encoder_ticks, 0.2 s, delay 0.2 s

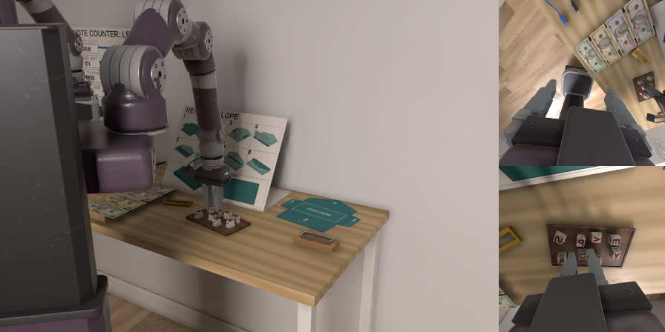R joints 26 54 42 70 0 14 13, 407 -359 50, 0 0 -100, -63 -78 0, 24. L joints -23 43 3 89 0 44 23, 488 9 290, 0 0 -100, 0 -100 0, 94. Torso joints 824. Base. Camera -897 -263 614, 94 -15 -32, -16 -99 -1
2346,2667,2521,2844,2050,2204,2190,24,1789,2542,2086,3065,2047,2547,2308,94,824,0,0,2048

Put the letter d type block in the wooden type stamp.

2347,2675,2520,2838,2054,2200,2184,24,1789,2543,2086,3064,2047,2548,2307,94,824,0,0,2048
